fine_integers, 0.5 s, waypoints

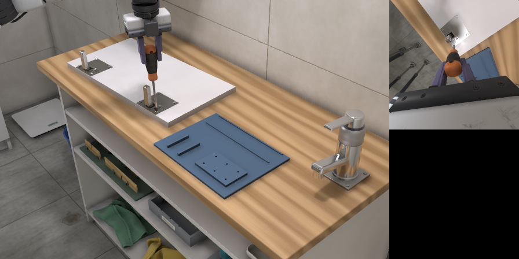R 765 209 195, 0 0 -100, 100 -1 0, 31. Camera 481 -944 778, 27 78 -57, 94 -35 -4
76527,20911,19473,22314,22047,1,3120

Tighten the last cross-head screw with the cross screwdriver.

76307,21229,19272,30371,7915,99,2170
